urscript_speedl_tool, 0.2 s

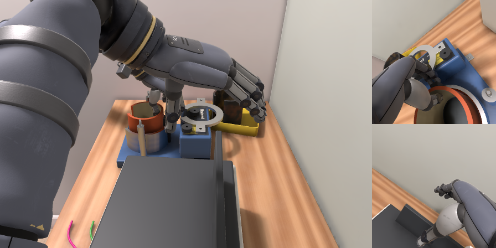R 35 201 340, 21 97 15, 97 -23 11, 96, tips 15 -12 123, 21 106 124, 4 106 125, -13 107 122, -28 104 102. L -53 412 677, -1 100 -2, -100 -1 2, 19, tips 14 -26 124, 23 -60 126, 6 -61 125, -10 -43 55, -22 -42 50. Base. Camera 517, 0 54 84, 100 0 0

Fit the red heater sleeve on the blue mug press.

speedl(in_tool([0.000, 0.000, 0.000, 0.00, 0.00, 0.00]), a=5) # right
rq_move(0) # right
set_thumb([0.000, 0.000, 0.000]) # right
set_index([0.000, 0.000, 0.000]) # right
set_middle([0.000, 0.000, 0.000]) # right
set_ring([0.000, 0.000, 0.000]) # right
set_little([0.000, 0.000, 0.000]) # right
speedl(in_tool([0.000, 0.000, -0.008, 0.00, 0.00, 0.00]), a=5) # left
rq_move(198) # left
set_thumb([-0.005, 0.048, 0.010]) # left
set_index([0.003, -0.036, 0.008]) # left
set_middle([0.000, -0.029, 0.008]) # left
set_ring([0.000, 0.000, 0.000]) # left
set_little([0.000, 0.000, 0.000]) # left
set_base([0.000, 0.000, 0.00])
